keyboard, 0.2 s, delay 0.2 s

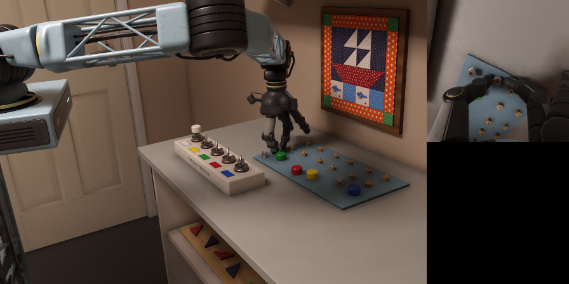R 160 508 1307, 0 100 0, 63 0 78, 22, tips 0 -23 176, 30 124 157, 0 22 178, -30 124 157. Base. Camera 541, -3 35 94, 100 8 0

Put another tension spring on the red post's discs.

> x22 thumb 0 1 0 middle 0 0 1
